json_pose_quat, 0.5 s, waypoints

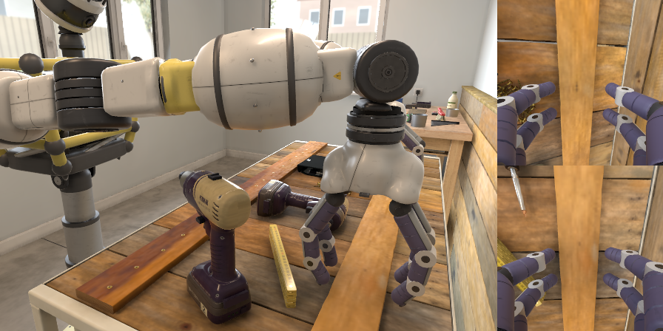R 999 -333 941, 4 0 -100, 99 -13 3, 98, tips 29 -62 234, 29 62 235, -29 62 235, -29 -62 235. L 1064 183 962, 29 -4 -96, 95 -13 29, 99, tips 29 62 234, 29 -62 234, -29 -62 235, -29 62 235. Camera 977 -872 1289, -32 90 -30, 94 33 1
{"right": {"position": [0.999, -0.333, 0.941], "rotation": [0.011, 0.750, 0.661, 0.014], "gripper": 0.098, "thumb": [0.029, -0.062, 0.234], "index": [0.029, 0.062, 0.235], "middle": [-0.029, 0.062, 0.235], "ring": [-0.029, -0.062, 0.235]}, "left": {"position": [1.064, 0.183, 0.962], "rotation": [0.111, 0.746, 0.649, 0.097], "gripper": 0.099, "thumb": [0.029, 0.062, 0.234], "index": [0.029, -0.062, 0.234], "middle": [-0.029, -0.062, 0.235], "ring": [-0.029, 0.062, 0.235]}}

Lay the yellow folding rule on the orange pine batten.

{"right": {"position": [0.928, -0.320, 0.971], "rotation": [0.005, 0.659, 0.752, 0.008], "gripper": 0.053, "thumb": [0.029, -0.037, 0.234], "index": [0.029, 0.038, 0.235], "middle": [-0.029, 0.038, 0.235], "ring": [-0.029, -0.038, 0.234]}, "left": {"position": [1.004, 0.193, 1.032], "thumb": [0.029, 0.063, 0.234], "index": [0.029, -0.062, 0.235], "middle": [-0.029, -0.063, 0.235], "ring": [-0.029, 0.063, 0.235]}}
